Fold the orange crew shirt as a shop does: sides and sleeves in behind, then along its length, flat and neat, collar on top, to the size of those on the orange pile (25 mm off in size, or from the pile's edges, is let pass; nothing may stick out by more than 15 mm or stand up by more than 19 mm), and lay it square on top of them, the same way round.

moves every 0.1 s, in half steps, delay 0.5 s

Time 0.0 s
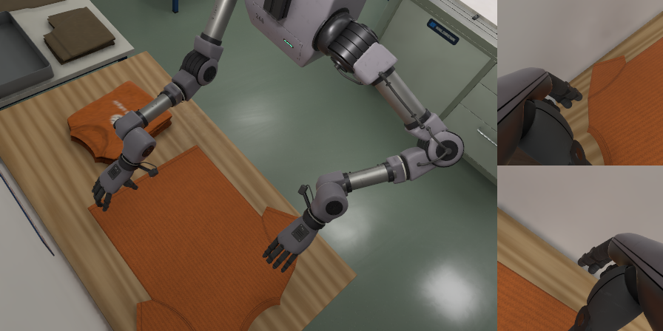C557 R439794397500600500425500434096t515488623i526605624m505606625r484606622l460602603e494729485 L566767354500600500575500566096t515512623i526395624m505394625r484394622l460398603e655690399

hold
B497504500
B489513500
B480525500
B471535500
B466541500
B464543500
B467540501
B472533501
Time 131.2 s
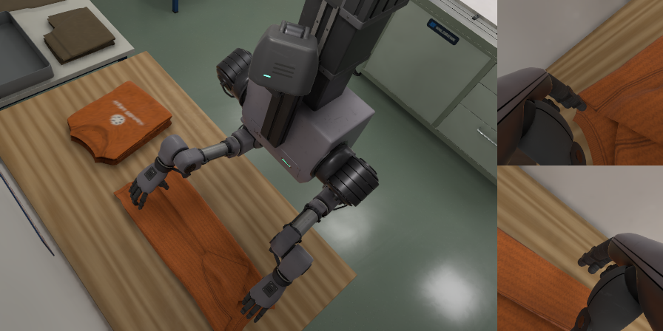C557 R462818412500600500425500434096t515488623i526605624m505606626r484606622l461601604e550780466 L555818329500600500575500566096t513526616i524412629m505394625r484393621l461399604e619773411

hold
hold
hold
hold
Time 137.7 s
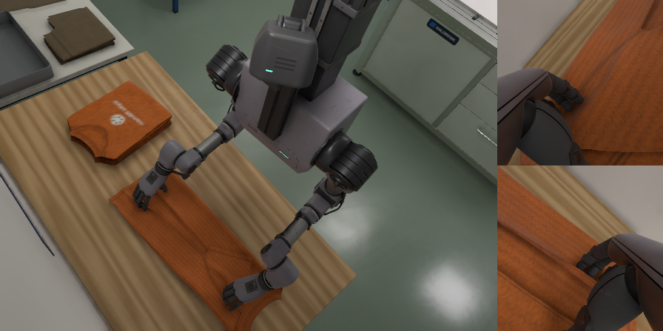C557 R461839419499600499434498425092t515492624i525599625m505599625r485599622l462595607e538776489 L547839339498600499596502529090t514505624i525400625m505400625r484400621l462405607e612780413

Rt499504500i500501500 Lm500502501 B496484530
Rt499504500 B498493515
Rt499504500 Li500501501
hold
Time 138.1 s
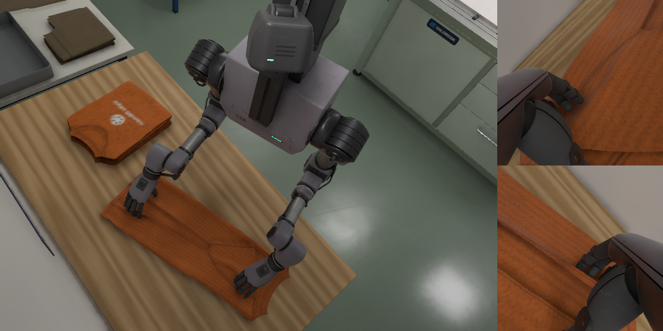C557 R454839411499600499453498412090t516494624i525598625m505599625r485599622l462595607e511777496 L556839353498600499587502550090t514505624i525400625m505400625r484400621l462405607e602780441

hold
Rt501502501 Li500502500
Rt501501501m500499501 L502504502
Lm500501500
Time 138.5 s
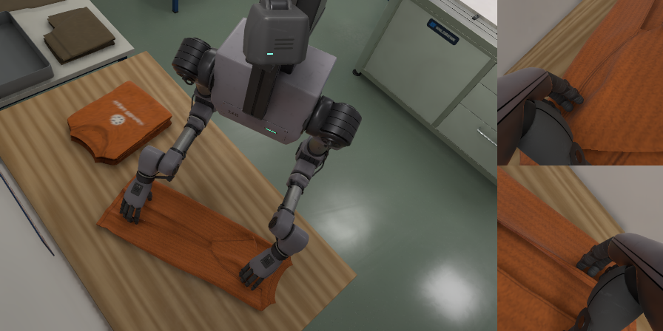C557 R452839407499600499460498408089t515495624i525599625m505600625r485599622l462595607e505776497 L558839358498600498582502557090t515506624i525401625m505401626r484400621l462405607e599780447

hold
Rt502501500 Lt499500500
Rt502500500i500499500
R502500500m500499500 L502500500500500500500i500501500
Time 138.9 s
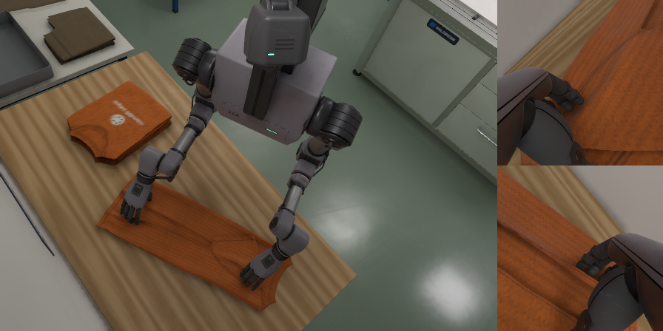C557 R453839407499600499460498408089t514496624i525599625m505600625r485599622l462595607e505776497 L559839357498600498583502556090t516506624i525401626m505401626r484400621l462405607e599780447

hold
Lm500501499 B500499502
Rt501500500 B500498503
Rt501500500i500501500 Lt499500500i500499500 B499498504
Rm500500499 B499497506
Lm500499500 B499496508
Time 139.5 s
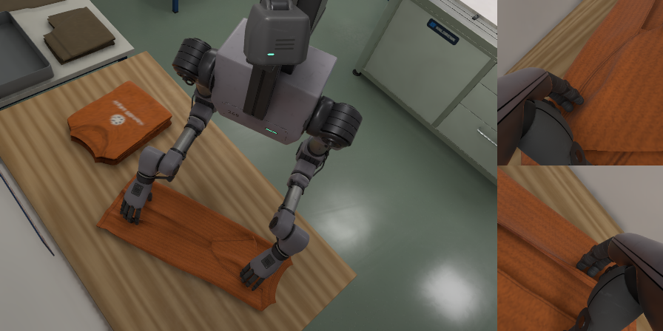C557 R453839407499600499460498408089t515495625i525599625m505599626r485599622l462595607e505777497 L559839357498600498582503556090t516506624i525402625m505401626r484400621l462405607e599780447

Li500501500m500499501 B499495509
Rm500501500 B498495509
L500502502 B498495511
B498494512
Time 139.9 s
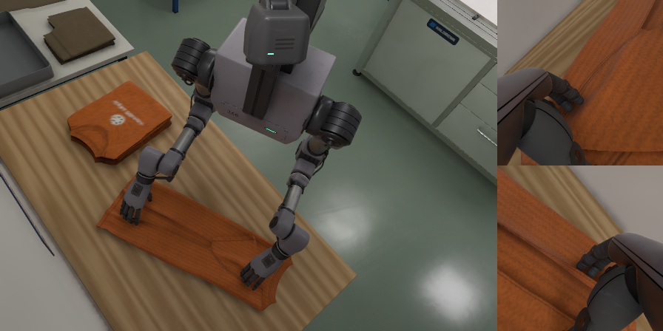C557 R453839407499600499461498408090t516494624i525599625m505599625r485599622l462595607e504777497 L559839358498600498582502558089t515505625i525400625m505402625r484400621l462405607e598780448

Rt499501500 B498493513
Lt501501500 B498492514
Rt499501501m500501501 Li500501501 B498492515
B498492516
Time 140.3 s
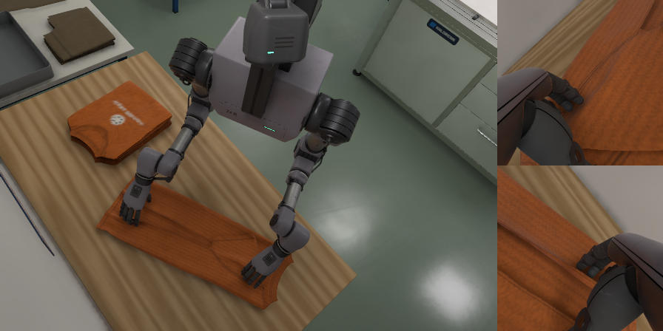C557 R452839406499600499464498407090t516494624i525599625m505599625r485599622l462595607e501777497 L560839360498600498580502560090t514505625i525401625m505400625r484400621l462405607e597780450

B498492516
Rt499501500 Li500500501 B498491516
Rt500504501i500497501m500499500r500497500l500499500 Lt500497501i500501500m500501500r500504500l500501500 B498491517
Rt500510502i500494501m500498500r500495500l501498501 Lt500492502i500504501m500502500r500505500l500502501 B498491518
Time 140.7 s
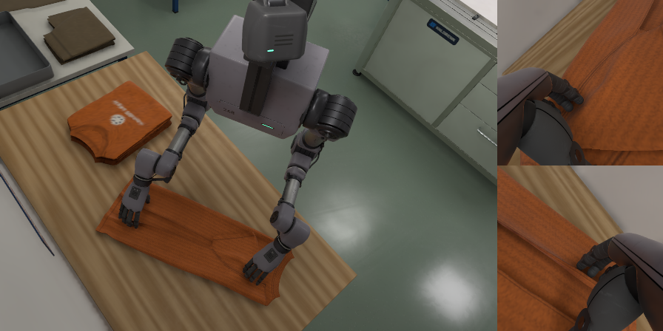C557 R451839404499600499468498405091t515494624i525599625m505599625r485599622l462595607e496777498 L561839363498600498577502563090t515506625i525401625m505400625r484400621l462405607e594780456

Rt500515503i499492502m500496500 Lt500487502i500506501m500503500 B497491518
Ri500494501r500497500 Lt501487501i500506501m500503500 B497491518
Rt500507501i500497500m500499500r500498500 Li500505501 B497491517
Rt500503500i500499500l500499500 Lt502496500i500503500m500502500r500501500 B498491517
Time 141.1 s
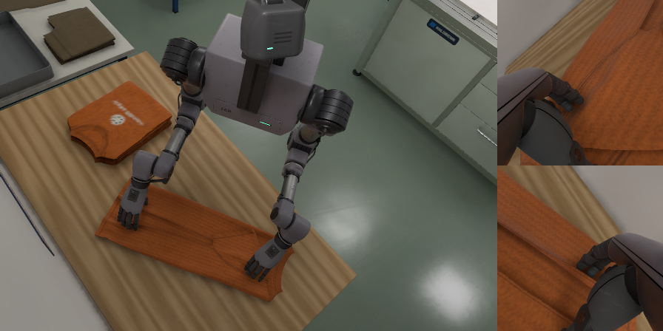C557 R451839401499600499473498404091t515493625i525599626m505599626r485599622l462595607e490777497 L562839366498600498574503567090t515505625i525400626m505400626r485401621l462405607e590780460

Rt500501500i500501500m500501500 Lt501502500r500502500l500501500 B498491517
Rt500499499i500502499r500499500 Lt501506499i500500499r500503500l500502501 B498491517
Rt500497499i500503499 Lt501507499 B498492516
Rt500497499m500502500 Lt501507499i500499500 B498492515
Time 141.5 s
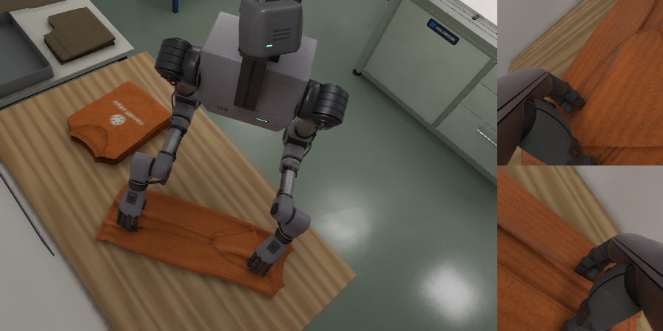C557 R450839399499600499477499403076t515503627i525592627m505595626r485594622l462593608e486777497 L563839369499600498571502571075t513494626i525405627m505403625r485405621l462407607e587780464

Rm500501500r500498500l500499501 Lr500501500l500501501 B498492514
Rt500499500 Lr500501500 B498493513
Lt501503499i500500499 B498494513
Rt500499500 B498494512
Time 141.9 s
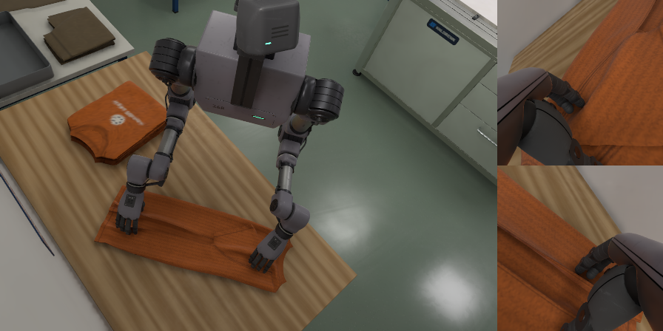C557 R449839396500600499483499401079t515500626i525593626m505596626r485593622l462592608e479777496 L564839373499600498567502575075t514495626i525405626m505404625r485408621l462408608e582780470

Ri500501500 B498494511
Li500501500r500501500l500499500 B499495509
Lm500501500r500502500 B499496508
R500502500 B499497506
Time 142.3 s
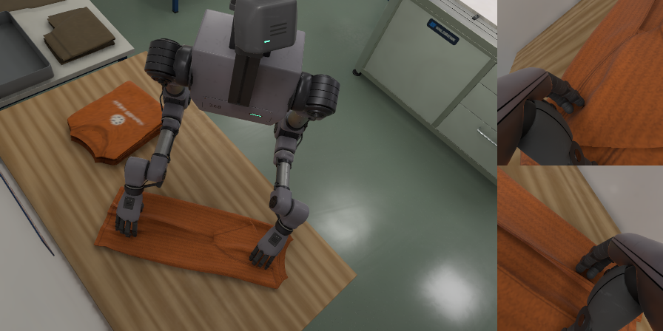C557 R449839394500600499487498401084t515496625i525594626m505596626r485591622l463591608e474777495 L565839376499600498563502577080t514499625i525404626m505404625r485409621l463411609e579780473

B499497505
Ll500501500 B499498504
Rt499501500
B500499502
